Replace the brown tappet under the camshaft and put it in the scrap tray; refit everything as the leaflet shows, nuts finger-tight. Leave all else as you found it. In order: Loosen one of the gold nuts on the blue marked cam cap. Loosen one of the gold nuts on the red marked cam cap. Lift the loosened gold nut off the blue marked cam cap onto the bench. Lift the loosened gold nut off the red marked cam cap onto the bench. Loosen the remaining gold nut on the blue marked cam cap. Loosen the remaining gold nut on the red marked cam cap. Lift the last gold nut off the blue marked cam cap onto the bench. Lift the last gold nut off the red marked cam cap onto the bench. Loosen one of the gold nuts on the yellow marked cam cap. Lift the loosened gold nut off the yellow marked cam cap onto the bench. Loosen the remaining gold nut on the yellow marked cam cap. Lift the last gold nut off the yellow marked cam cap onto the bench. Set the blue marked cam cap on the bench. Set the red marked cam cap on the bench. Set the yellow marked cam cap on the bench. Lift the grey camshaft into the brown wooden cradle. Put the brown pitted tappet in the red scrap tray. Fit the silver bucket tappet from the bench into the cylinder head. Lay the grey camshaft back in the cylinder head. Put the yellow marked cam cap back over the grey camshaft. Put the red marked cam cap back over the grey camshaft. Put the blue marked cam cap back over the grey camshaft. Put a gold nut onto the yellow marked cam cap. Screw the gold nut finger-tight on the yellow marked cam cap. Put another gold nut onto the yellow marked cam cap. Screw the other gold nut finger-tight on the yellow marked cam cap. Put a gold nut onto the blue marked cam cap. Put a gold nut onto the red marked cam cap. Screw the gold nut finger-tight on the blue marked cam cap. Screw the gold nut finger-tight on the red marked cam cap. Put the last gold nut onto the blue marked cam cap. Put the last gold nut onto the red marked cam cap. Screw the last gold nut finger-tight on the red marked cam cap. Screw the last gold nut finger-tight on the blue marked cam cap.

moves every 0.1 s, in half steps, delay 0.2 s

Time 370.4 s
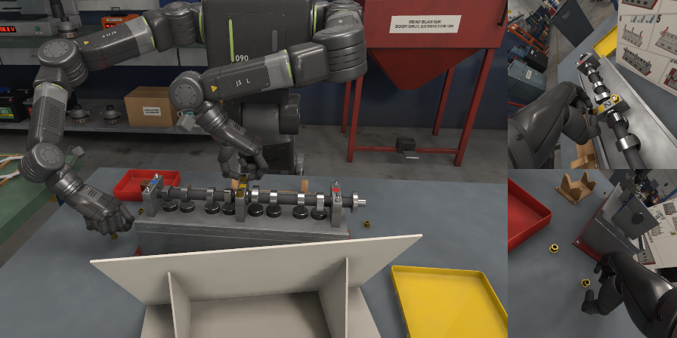C530 R415641419500600500599500487023t516521606i517573608m507543574r490540566l478539559e381556486 L495606418500600500401500512004t517467606i518439608m507457574r490460566l479461559e545542430

Lt500501499i500502499
Lt500497498i500504497m500500498r500500498l500500498
Lt501493497i501506496m500500497r500500497l501500497
L501498504498516500500i501506496m500500497e498486500
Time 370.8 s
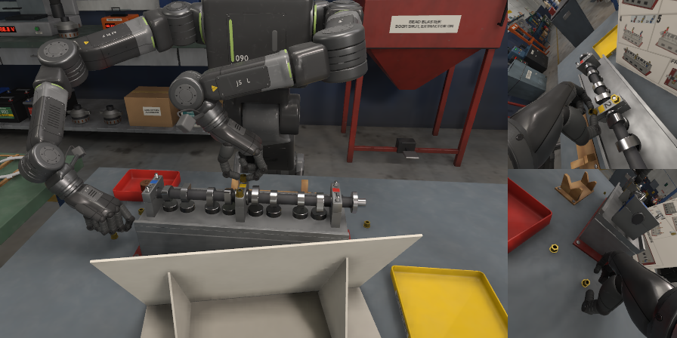C530 R415641420500600500599500487023t516521606i517573608m507543574r490540566l478539559e381556486 L496606418500600500401500512004t517468606i519442609m507457574r490460566l479461559e545542430

L503498504498540500500t501493497i502508496m500500497r500500497l501499497
L504498501500572500500m500500497r500500497e520464497
L504498499500600500500m500500497l500500498
L504498499500616500500m500500497r500500497l500500498
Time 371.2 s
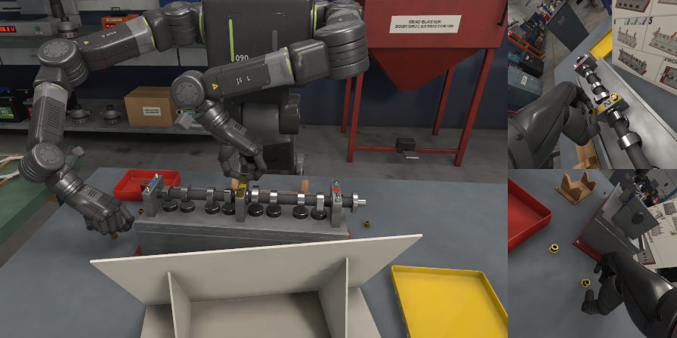C530 R415641419500600500599500487023t516521606i517573608m507543574r490540566l478539559e381556486 L496606418500600499403500523002t518466605i518442608m507457571r490460563l479461556e545539430

L504498497500620500500m500500497l500500498e566458497
L502498498500620500500
L500498498500620500500m500500497r500499498l500499498e587468502
Re500502500 L500498500500622500500
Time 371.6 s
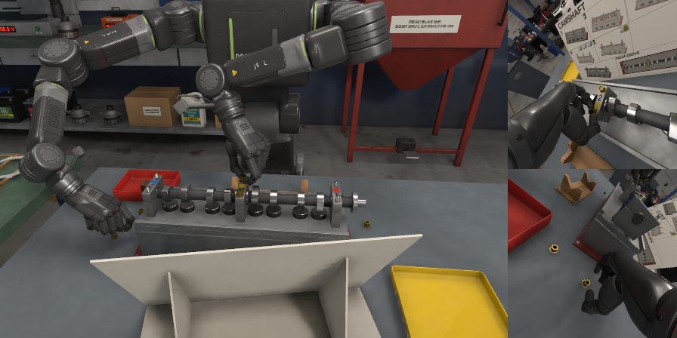C530 R415641420501600500599499487023t516521606i517573608m507543574r490540566l478539559e381556485 L496606418500600500444500583001t518466606i519442608m507456567r490460559l479460553e555532429

L500498500500622500500e603476514
L500500500500620502500m500499499r499499499l500499499
L498498502500618500500e578474522
L498498502500602502500
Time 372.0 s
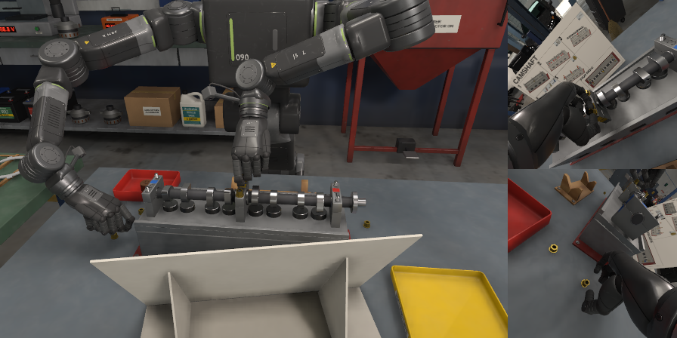C530 R415641419501600500599499487023t516521606i517573608m507543574r490540566l478539559e381557486 L496606417500600500513500599001t518466606i519442608m507456564r491459558l479459552e574526431

L498498502500574502500m500499499r500499499
L498498502500552502500
L499498504500542500500e489460508
L499498504500542500500
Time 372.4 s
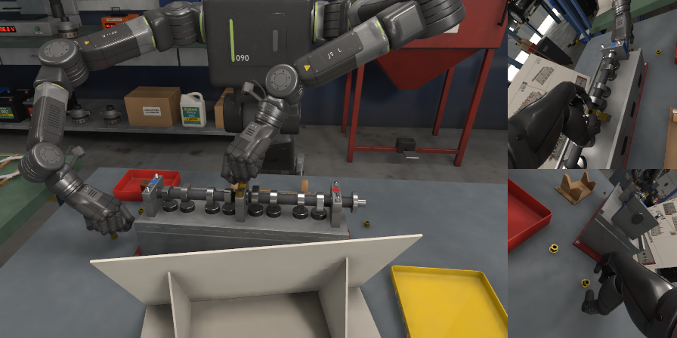C530 R415641419500600500599500487023t516521606i517573608m507543574r490540566l478539559e381556486 L496606417500600500580500560002t517466606i519442608m507455563r490458557l478458551e585521434

L501498504500542500500e475462506
L500498502500540500500e496500499
L498498502500542500500
L498498502500542500500e539582489
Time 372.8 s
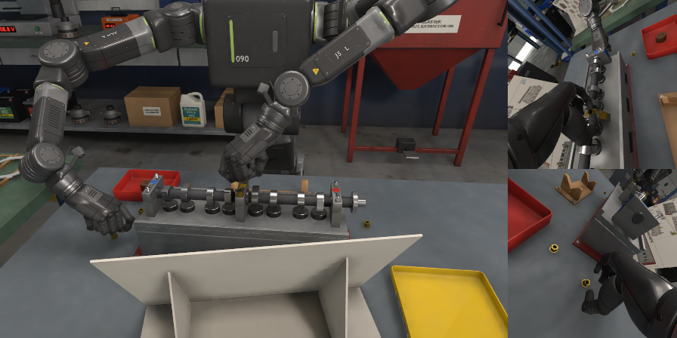C530 R415641419500600500599500487023t516521606i517573608m507543574r490540566l478539559e381557486 L495606417500600500594500534002t517466606i519442608m507455562r490458556l478458551e582513436

L499498504500544500500
L501498504500544500500e525588491
L501498504500548500500
L501498504502566500500
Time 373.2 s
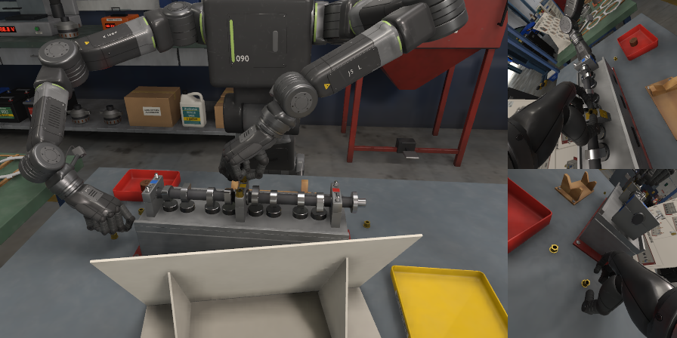C530 R415641420500600500599500487023t516521606i517573608m507543574r490540566l478539559e381557486 L495606417500600500600500507002t518466606i519442608m507455562r490458556l478458551e588525434

L499498504502586500500
L499498506500604500500e433552481
L499500506500614500500
L499500506500620500500e391520483
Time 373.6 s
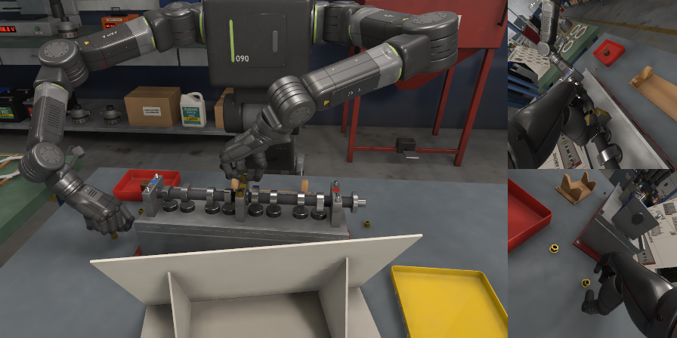C530 R415641420500600500599500487023t516521606i517573608m507543574r490540566l478539559e381557486 L495606417501600500593500464002t518466606i519442608m507455562r490458556l478458551e586540432

L501500508500624500500
L501498508500624500500e378502495
L503498508500624498500e383496502
L503498508500622498500e394490508
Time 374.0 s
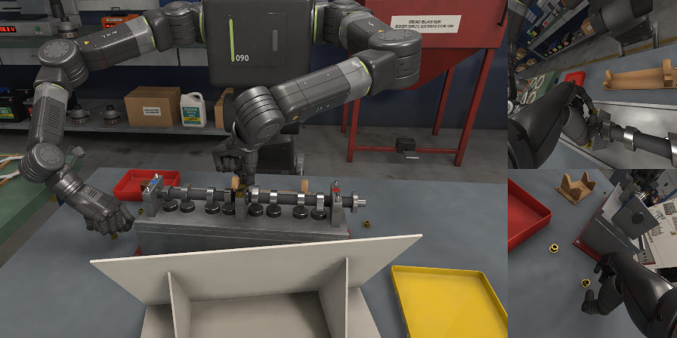C530 R415641419500600500599500487023t516521606i517573608m507543574r490540566l478539559e381556486 L494606418499600500540500408002t518466606i520443608m507455562r490458556l478458551e567545429

L505498505498622498500e413486512
L505498505498594498500
L505498503497550496500
hold
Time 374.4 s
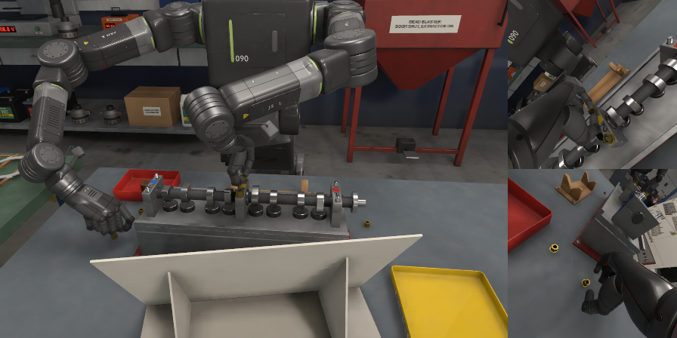C530 R415641419501600500599500487023t516521606i517573608m507543574r490540566l478539559e381556486 L494606418499600501459500409002t519466606i520443608m507455562r490458556l478458551e548543430

hold
hold
L502498502498498500500t500497499i500503499
L502498502498492500500t500501500i500500501
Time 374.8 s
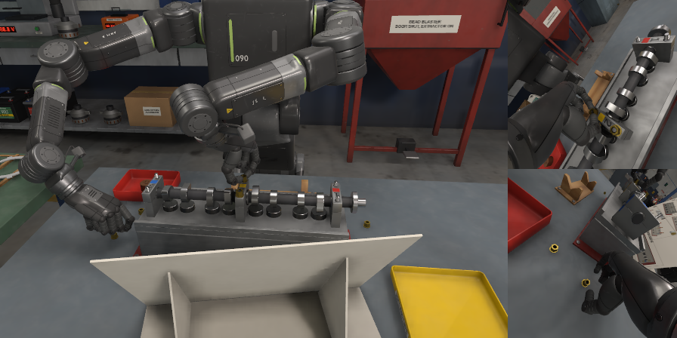C530 R415641420500600500599500487023t516521606i517573608m507543574r490540566l478539559e381556486 L495606419500600501440501420002t519466606i520443608m507455562r490458556l478458551e544543431

L502498502500472500500i500499500
L502498502500448500500t500502500i500498500
L502498500500418500500t500502500i500497499e545508492
L502500500498396500500t500504500i500496500
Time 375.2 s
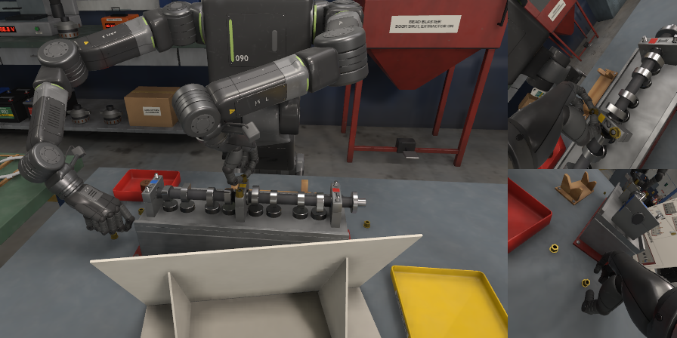C530 R415641420500600500599500487023t516521606i517573608m507543574r490540566l478539559e381556486 L494606419500600500450500413004t519467606i519442608m507455562r490458556l478458551e545543430

L504498497500380500500t500504500i500497500e596506493
L504498497500376500500t500504500i500498500
L504496497500378502500t500501500i500498500m500500501r500500501l500500501e614496505
L502498500500378502500t500498500i499498500m500501505r500500503l500502504
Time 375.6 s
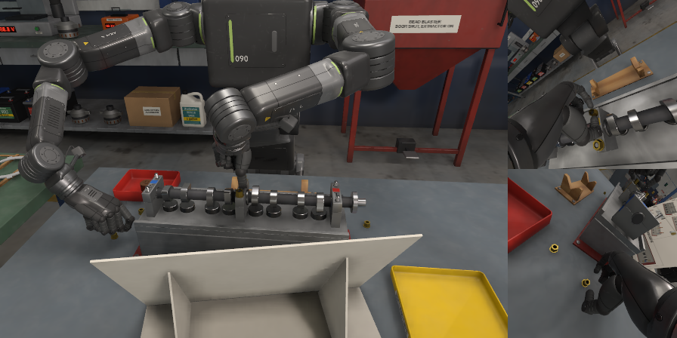C530 R415641420500600500599500487023t516521606i517573608m507543574r490540566l478539559e381556486 L494606418501600500519500402010t518472606i519438608m507455562r490458556l478458551e558545429

L504496497498378502500t499497500m500502507r500501503l500501503e612476519
L504498499498380502500t499498500m500502507r500502507l501502505
L504496499498396502500i499500500m499500506l500500503e563440518
L504496501500414502500m499500505r500500504l500500503
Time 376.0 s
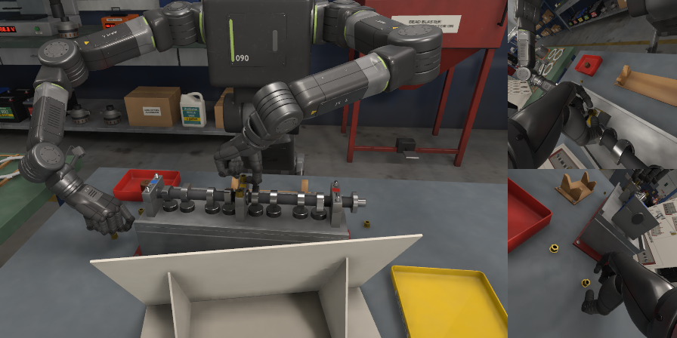C530 R415641420500600500599500487023t516521606i517573608m507543574r490540566l478539559e381556486 L495606417501600500585499448009t518471606i519436608m507456568r490458559l478460554e580543431

L504496499498426502500r500500502l500500502e508414511
L502498502500434502500m500500502r500500502
L502498502500444502500
L505498503500450500500l501500501e475438508
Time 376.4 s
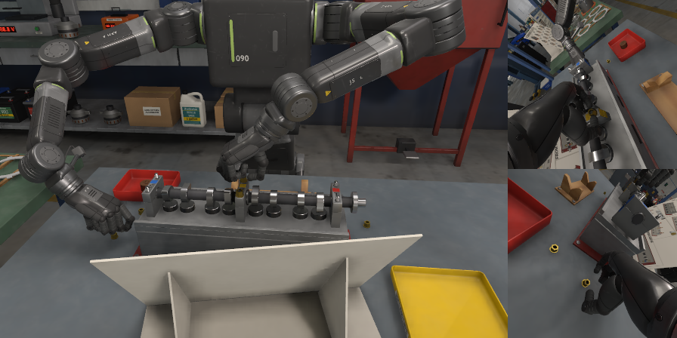C530 R415641420500600500599500487023t516521606i517573608m507543574r490540566l478539559e381557486 L495606417500600500600500504009t518470606i518436608m506457574r490459564l478460558e588530434

L505498503500454500500e492480503
L505498503500452500500e514524498
L505500503500442500500l500501501e527570492
L504498501500418500500
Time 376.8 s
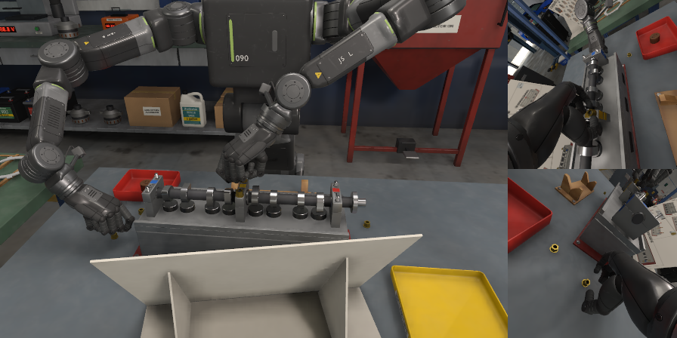C530 R415641420501600500599499487023t516521606i517573608m507543574r490540566l478539559e381557486 L495606417500600501593499537009t518470606i518436608m506457574r490460566l479460559e585518435

L504496499498396500500
L502496500498384500500
L500496502498380500500
L503498504498378500500e396522480
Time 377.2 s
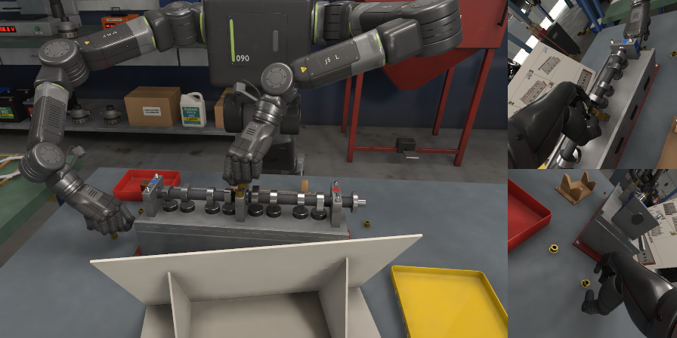C530 R415641419500600500599500487023t516521606i517573608m507543574r490540566l478539559e381556486 L496606417500600501565499576009t518470606i518436608m506457574r490460566l479461559e587530433

Re500502500 L503498506498378498500
L503498506500378498500e392532491
L503502508502378498500e397528498
L501496508502378498500e398486506
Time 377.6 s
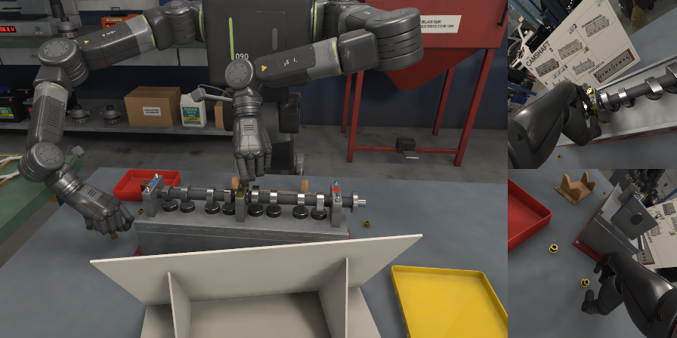C530 R415641419501600500599499487023t516521606i517573608m507543574r490540566l478539559e381556486 L496606417498600499479500598009t518470606i518436608m506457574r490460566l479461559e569536429

L501498508502380498500e401450514
L501500506502388498500e421462515
L498494502500396500500e455528508
L500498502502428500500e480564501
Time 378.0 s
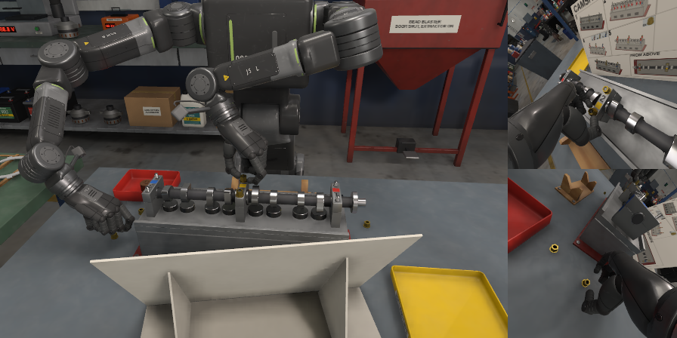C530 R415641420501600500599499487023t516521606i517573608m507543574r490540566l478539559e381557486 L496606418499600499414500551009t518470606i518436608m506457574r490460566l479461559e550535430

L504502501
hold
hold
L501498504500500500500
